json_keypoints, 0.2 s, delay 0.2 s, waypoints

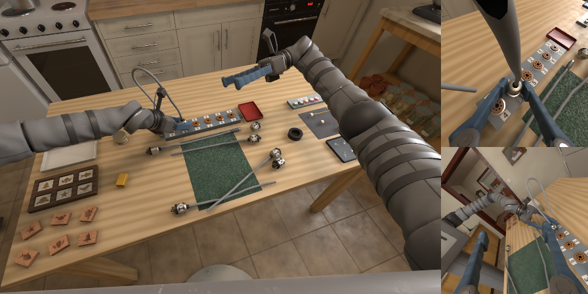R 631 -61 250, -34 93 -18, 83 20 -53, 124. L 665 123 43, 57 -42 -70, -60 -80 0, 31. Camera 97 -4 619, 61 -3 -79, -4 -100 0
{"right": {"points": [671.7, -172.4, 270.7, 572.0, -75.8, 287.3, 690.7, -47.0, 211.8]}, "left": {"points": [596.5, 173.3, 127.5, 649.9, 102.1, 42.9, 680.5, 143.5, 43.1]}}

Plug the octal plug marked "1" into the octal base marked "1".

{"right": {"points": [670.4, -170.4, 271.4, 570.4, -74.1, 288.3, 689.2, -44.8, 213.1]}, "left": {"points": [533.7, 221.3, 187.7, 565.4, 120.3, 103.5, 638.6, 221.3, 102.4]}}
